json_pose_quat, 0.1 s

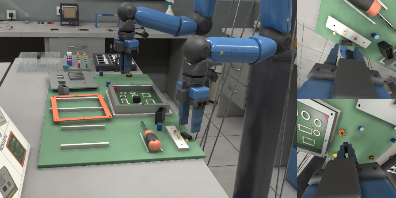R 417 -172 953, 0 -1 -100, 56 -83 1, 13. L 295 296 913, 0 0 -100, 33 -94 0, 48. Base. Camera 637 1238 1342, -21 -92 -34, -98 20 5
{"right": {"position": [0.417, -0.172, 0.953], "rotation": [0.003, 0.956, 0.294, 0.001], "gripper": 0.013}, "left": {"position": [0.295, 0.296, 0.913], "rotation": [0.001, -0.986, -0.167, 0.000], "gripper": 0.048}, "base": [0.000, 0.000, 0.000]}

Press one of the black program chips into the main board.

{"right": {"position": [0.411, -0.111, 0.953], "rotation": [-0.001, 0.880, 0.475, 0.003], "gripper": 0.000}}
